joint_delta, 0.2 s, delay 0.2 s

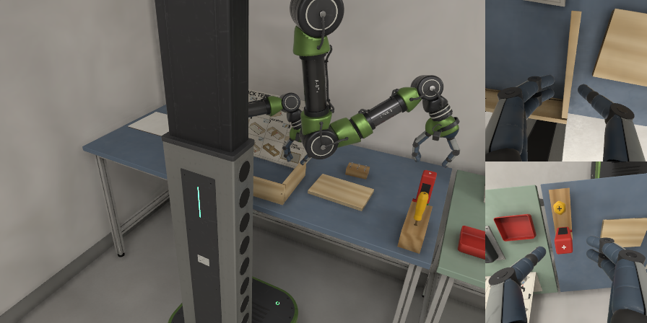R joints 55 1 122 -20 -90 -151, 287 -573 292, 1 3 -100, -1 100 3, 62, tips 0 -40 145, 12 38 146, -12 39 146. L joints -47 -2 98 23 -71 136, 333 -101 135, -1 10 -99, 3 -99 -10, 36, tips 0 27 145, 12 -26 146, -12 -26 146. Torso joints 757. Base. Camera -930 -599 905, 74 44 -50, 51 -86 -1

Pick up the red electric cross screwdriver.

R464507441467547551501t500500500i500500500m500500500 L500499501500500500499t500501500i500500500m500500500 B500500500
